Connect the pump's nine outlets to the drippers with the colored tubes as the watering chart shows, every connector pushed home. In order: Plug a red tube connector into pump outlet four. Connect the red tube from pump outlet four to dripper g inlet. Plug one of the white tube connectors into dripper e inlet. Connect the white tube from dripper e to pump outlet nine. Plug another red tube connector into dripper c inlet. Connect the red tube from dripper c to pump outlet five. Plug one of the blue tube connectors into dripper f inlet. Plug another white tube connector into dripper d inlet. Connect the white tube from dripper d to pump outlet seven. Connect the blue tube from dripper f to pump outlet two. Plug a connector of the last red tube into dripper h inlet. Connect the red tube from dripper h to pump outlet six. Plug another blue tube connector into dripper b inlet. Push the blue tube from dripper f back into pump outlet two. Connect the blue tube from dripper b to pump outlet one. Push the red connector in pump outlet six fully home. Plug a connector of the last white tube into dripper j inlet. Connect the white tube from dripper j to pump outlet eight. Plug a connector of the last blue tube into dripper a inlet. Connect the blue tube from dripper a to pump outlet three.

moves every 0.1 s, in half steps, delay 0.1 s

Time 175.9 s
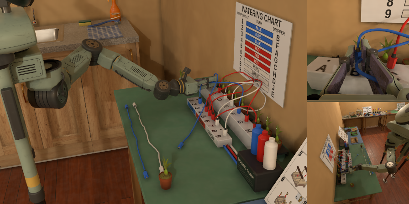C526 R557651619593502536536500407011e423611623

hold
hold
R496506499
R489476496
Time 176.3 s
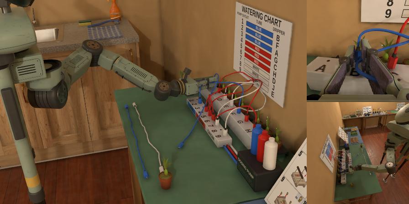C526 R557651619593502536536500407011e423611623

R462468486e471446500
R435474477e458460504
R416492471
R407498467
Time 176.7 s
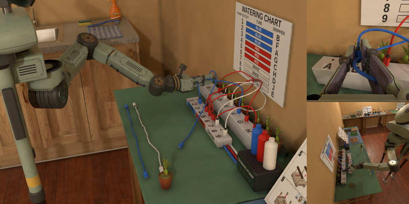C526 R549647616593506536536500407011e417602623

R400494461
R404492462500502500500
R434494474498514502500
R460494484497528504500
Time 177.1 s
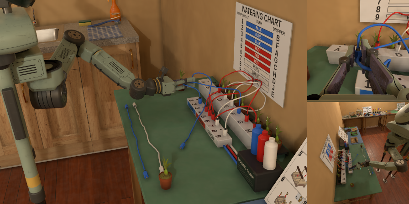C526 R529646608593507535535500406011e402598624

R481494492498536508500
R486494497502538511500
R488496500506538511500
R489498504508538512500
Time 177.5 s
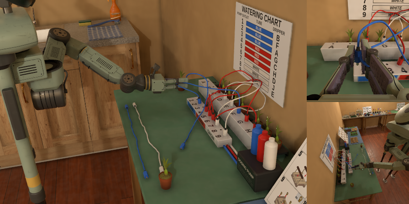C526 R523645605598512513513500401011e387595623

R491498506512536513500
R490498508514536513500
R490500510515534515500
R489500516517532516500
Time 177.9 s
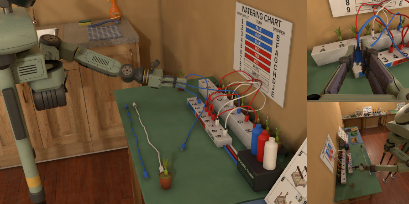C526 R522645605597521489487508401011e377604623

R489500516520532514500
R488500518518532514500
R486500518519532516500
R486500520519530516500
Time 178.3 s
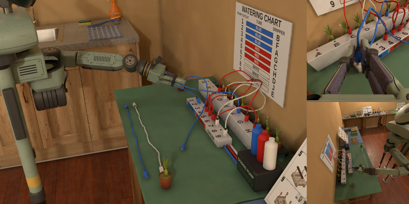C526 R522646607589534471463519409011e376617624

R485500522521530517500
R493506515521530517500
R496510511521528519500
R493508513521526519500
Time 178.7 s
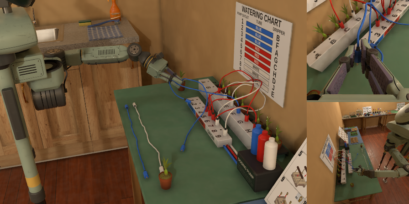C526 R519647611576549458441525423011e382618626

R491508514523526517500
R491510514523526517500
R489510514523526519500
R487510514522526521500
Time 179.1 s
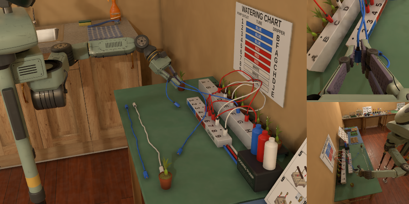C526 R517649614560565454425528441011e391612626

R485512515524524521500
R485514515524522521500
R488514510524522521500
R488516508527522520500
